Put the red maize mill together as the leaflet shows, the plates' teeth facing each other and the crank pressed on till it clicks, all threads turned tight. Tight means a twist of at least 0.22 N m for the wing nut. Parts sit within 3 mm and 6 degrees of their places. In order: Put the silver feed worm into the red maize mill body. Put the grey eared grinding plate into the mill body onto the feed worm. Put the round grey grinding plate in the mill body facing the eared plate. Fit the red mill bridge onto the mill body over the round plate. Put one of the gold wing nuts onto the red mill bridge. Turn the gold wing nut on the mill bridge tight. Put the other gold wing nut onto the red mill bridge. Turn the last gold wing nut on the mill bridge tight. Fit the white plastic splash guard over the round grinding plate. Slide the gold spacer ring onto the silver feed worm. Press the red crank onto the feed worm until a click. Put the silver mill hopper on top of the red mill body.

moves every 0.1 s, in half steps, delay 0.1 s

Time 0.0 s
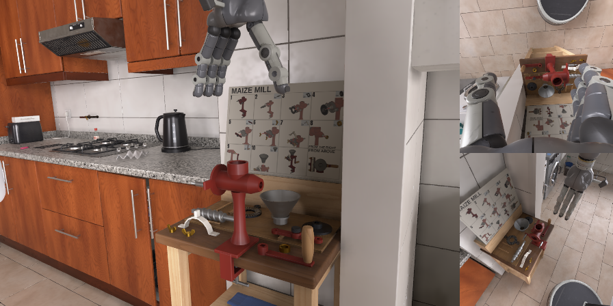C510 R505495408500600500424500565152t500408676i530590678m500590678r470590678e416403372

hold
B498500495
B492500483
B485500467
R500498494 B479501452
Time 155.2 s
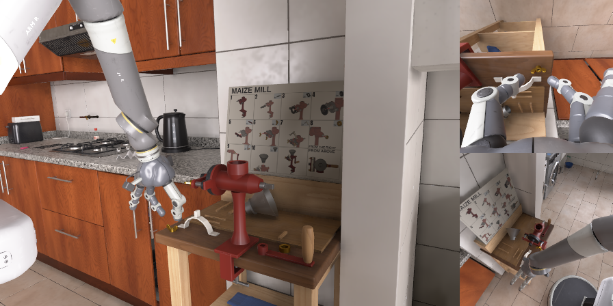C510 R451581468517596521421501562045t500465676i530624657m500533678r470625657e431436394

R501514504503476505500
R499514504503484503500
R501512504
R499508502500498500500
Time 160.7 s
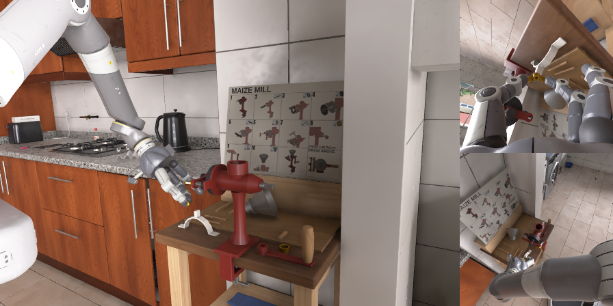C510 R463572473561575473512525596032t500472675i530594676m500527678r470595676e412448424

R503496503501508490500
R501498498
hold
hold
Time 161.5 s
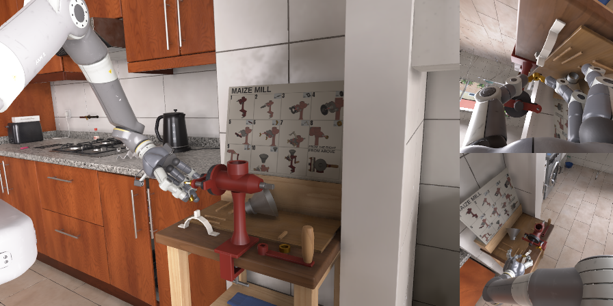C510 R465570474567565465530519593032t500472675i530594676m500527678r470595676e408454431

R511490505506522471500
R511490505506520471500
R511490505507520469500e484540529
R511490505507520467500
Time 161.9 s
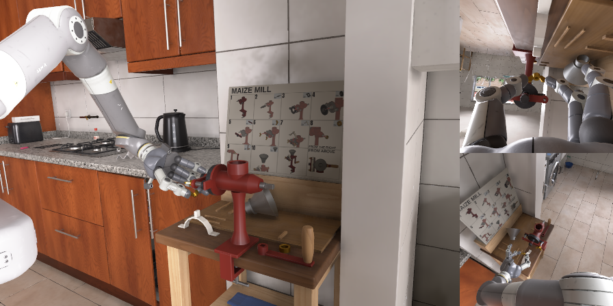C510 R467567475573552455549506587032t500472675i530594676m500527678r470595676e403462439

R513490506507518467500
R511490505507516467500
R511490505507514467500
R511490505507514467500
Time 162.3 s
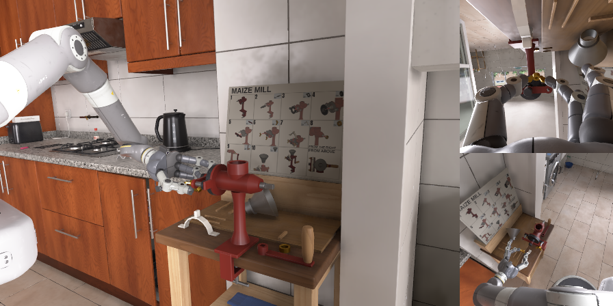C510 R470564476577534446562485577032t500472675i530594676m500527678r470595676e399472445

R513490506508512465500
R513490504508512465500
R513490504508510465500
R513490504508508465500
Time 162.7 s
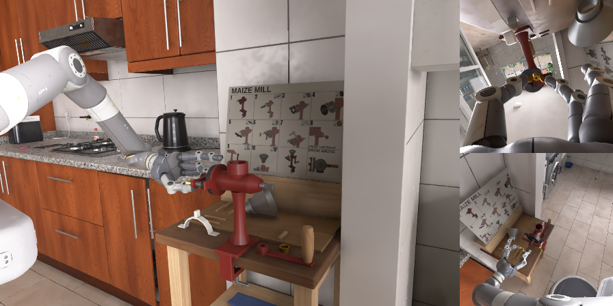C510 R473561477577518439563463569032t500472675i530594676m500527678r470595676e395483450

R511490505508508465500
R511490505508508465500
R513490504506506462500
R514490502506504462500
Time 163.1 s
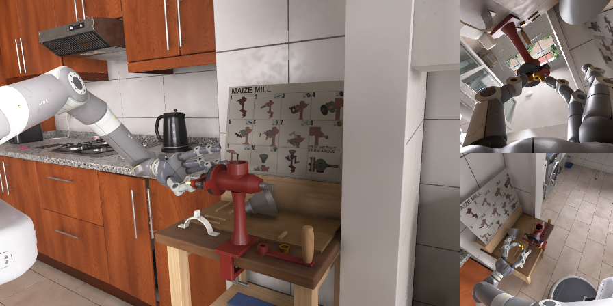C510 R476559478576501435554443562032t500472675i530594676m500527678r470595676e392495454

R514490502506502464500
R514490502505502468500
R516494500505500474500
R518496497503500482500
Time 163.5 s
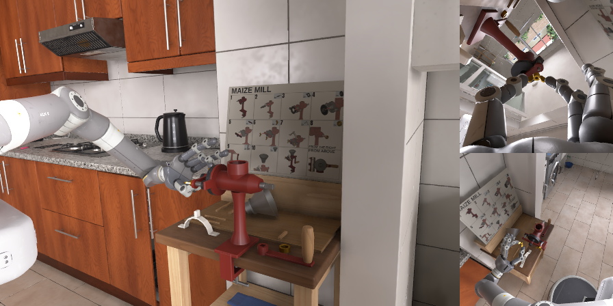C510 R479556479572485432538427557032t500472675i530594676m500527678r470595676e391508456

R515498492
R510498493499500498500
hold
hold
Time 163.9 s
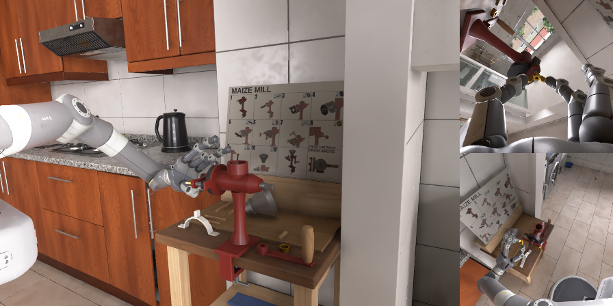C510 R482555478570480432532424556032t500472675i530594676m500527678r470595676e393511456

hold
R502502499501502498500
hold
R505502497501502496500
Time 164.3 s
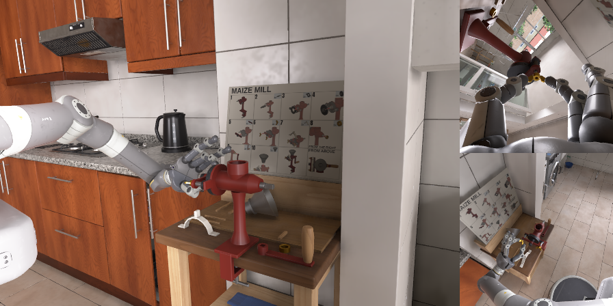C510 R482556477569479431532423556032t500472675i530594676m500527678r470595676e393512456

R505500495503504497500
R508500494
R508500494
R505500495
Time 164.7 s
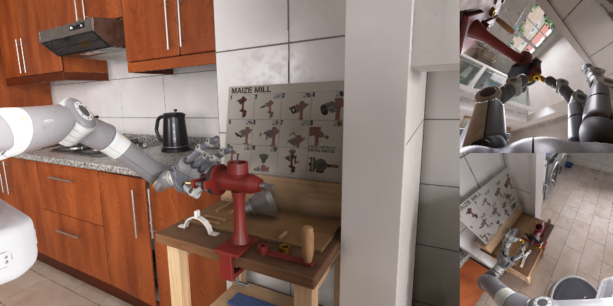C510 R483556476568479430532422554032t500472675i530594676m500527678r470595676e394513456

R503500497
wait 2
R502500499t500510497m500483495
Rt500501500m500499500
Rt500498500m500501500
Rt500497500m500502500
Rt500497500m500503500
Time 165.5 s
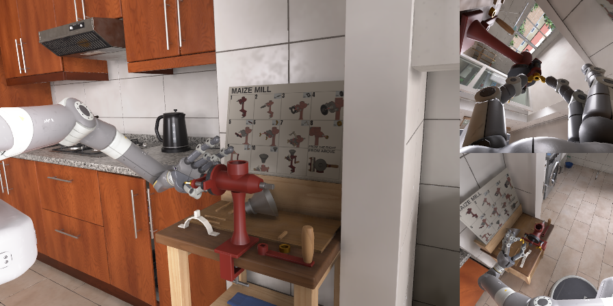C510 R484556476568479430532422554035t500471676i530594676m500529678r470595676e395513456

Rt500497500i500502499r500502499
hold
Rt500498500i500511495r500511494
R501504504503496505500i500519490r500516491
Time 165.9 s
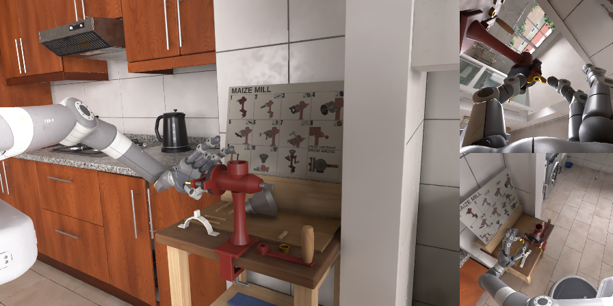C510 R484556476568479430532422554041t500467676i530595675m500532678r470596675e395513456

R502512515510488517500i500517490r500517490e507450496
R500520515516482525500t500499500i500516489r500515491e511420491
R495524505517480528500i500513490r500512492e513406485
R491520495517480528500r500510492
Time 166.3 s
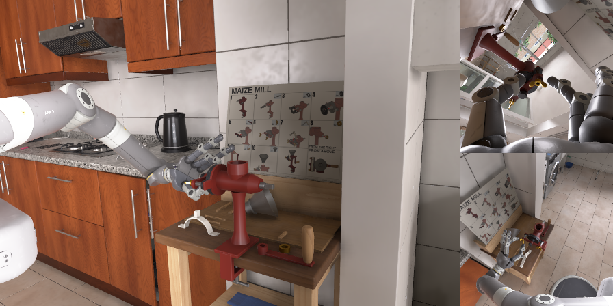C510 R484560478576494436537423551043t500466676i530616664m500532678r470616664e396504455

R489504489517480528500i500506495
R487488486513486520500r500503497
R491476489507494510500r500505496
R491472487i500501499
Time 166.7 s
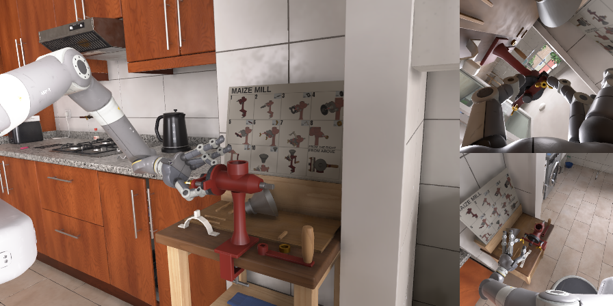C510 R482560476583513446543424549043t500466676i530624657m500532678r470620661e398483450

R486472477
R478482467m500501500r500501499
R475502462
R482524468
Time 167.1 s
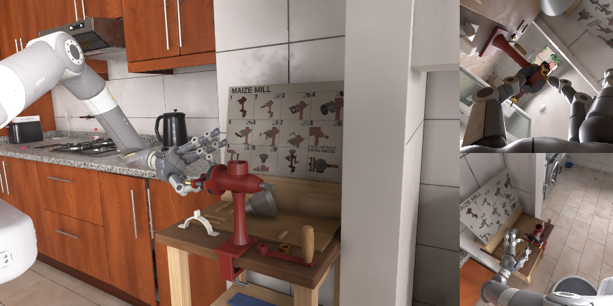C510 R478556471583514447544424548046t500466676i530624657m500534678r470625657e396474446

R491538481
R501544498m500496500
R512542518
R521528531m500495499
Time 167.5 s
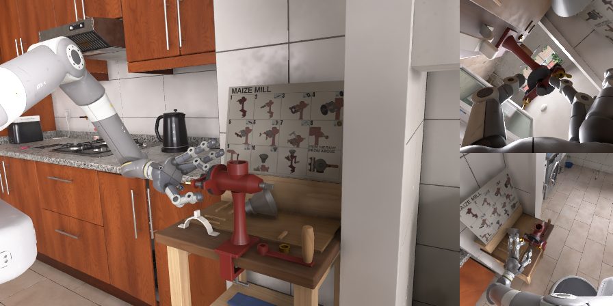C510 R477563468583513446543424548046t500466676i530625657m500535678r470625657e396477448

R525508538m500496499
R526486534
R522466525m500503501e514492495
R512456510m500505502
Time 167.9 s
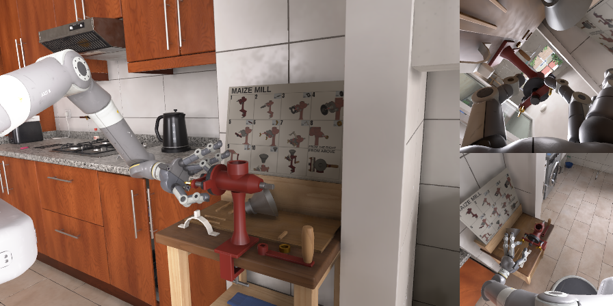C510 R480565475583513446544424548038t500466676i530625657m500526676r470625657e398483450

R502454494m500507502
R489460478m500508502
R481476466m500508501
R477500463
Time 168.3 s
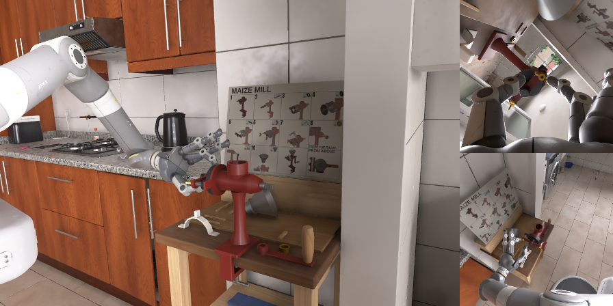C510 R480556473583514446544424548044t500466676i530625657m500533678r470625657e398476447

R478522467
R485536479m500498500
R497544495m500495500
R509542511m500493499
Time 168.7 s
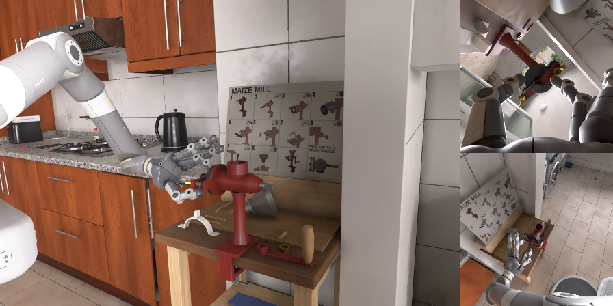C510 R477560468583513446543424548051t500466676i530625657m500540679r470625657e396474446

R519532528m500491499
R527514539m500493499
R529492539m500496499
R525472530
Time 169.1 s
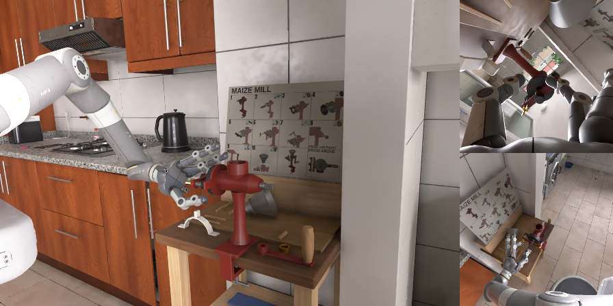C510 R480566474583513446544424548039t500466676i530625657m500528677r470625657e397482450

R515458514m500504501
R502452499m500507502
R491458481m500508502
R482474468m500508502e497458481
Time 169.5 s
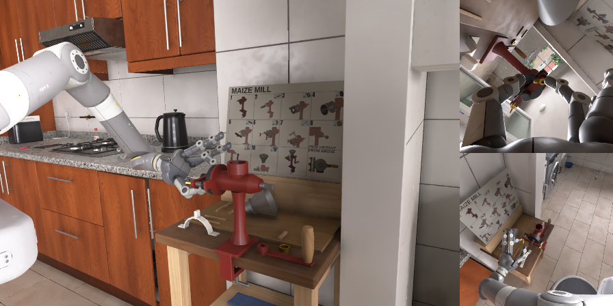C510 R482558476583514446544424548040t500466676i530625657m500529677r470625657e397480449

R475494462m500505501
R479516465
R484534475m500499500
R496542491m500496499
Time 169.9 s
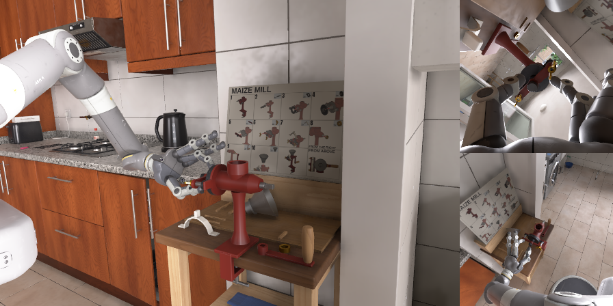C510 R477558468583514446543424548050t500466676i530625657m500538679r470625657e396473446

R507542510m500494499
R512532516m500492499
Rm500494499
Rm500496499
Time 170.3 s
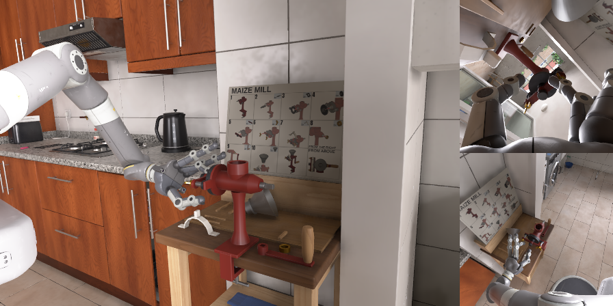C510 R478565469583513446543424548044t500466676i530625657m500533678r470625657e397479449

hold
hold
R501500502
R503500505
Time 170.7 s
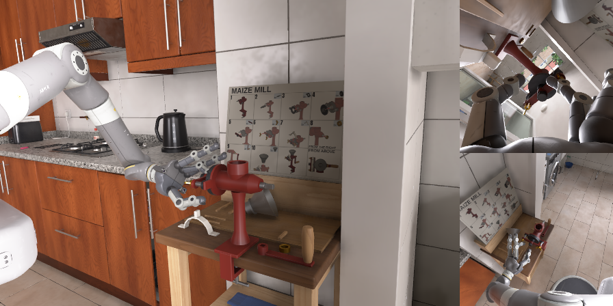C510 R478565470583513446544424548041t500466676i530625657m500530677r470625657e398480449

R512502518m500502501
R521502531
R524488534m500505501
R522468527m500506502
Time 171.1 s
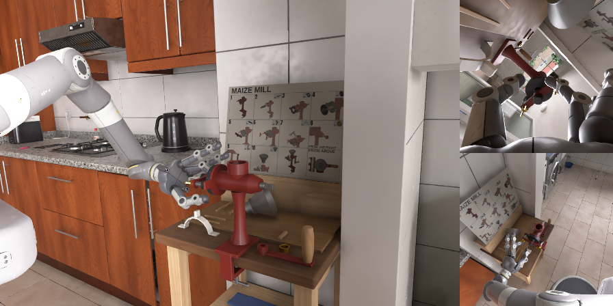C510 R480565474583513446544424548039t500466676i530625657m500527677r470625657e398483450

R510456507m500507502
R498454491m500508502
R486464475m500507501
R479480465
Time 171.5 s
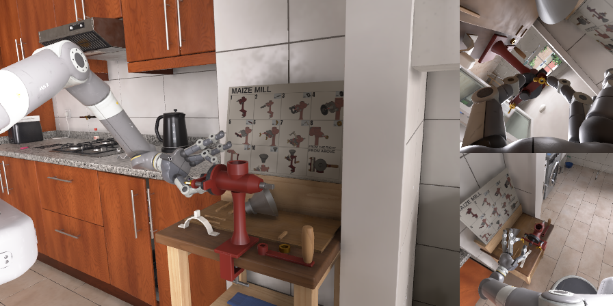C510 R482557475583514446544424548044t500466676i530625657m500533679r470625657e398479448

R477502463
R480522467m500498500e503492497
R487538480m500496499
R497546495m500494499
